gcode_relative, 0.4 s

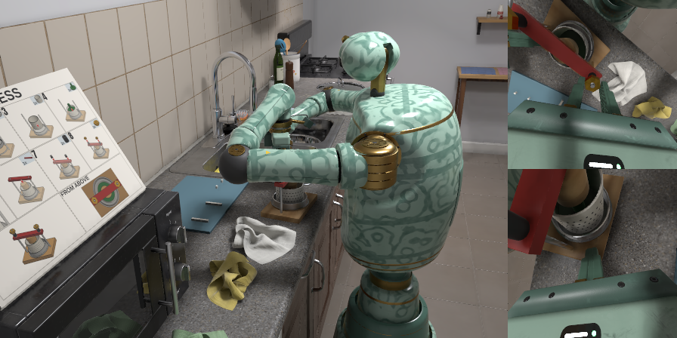R 350 -128 35, -16 56 -82, 96 28 0, 0. L 334 27 164, 1 0 -100, -28 96 0, 28. Base. Camera 59 1314 726, 24 -89 -39, -97 -25 -4

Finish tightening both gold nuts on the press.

T1 G91 G1 X0.0 Y0.0 Z-1.0 A0.0 B0.0 C0.0 S0.1
T2 G91 G1 X0.5 Y-1.8 Z0.3 A0.6 B0.0 C-33.4 S21.5
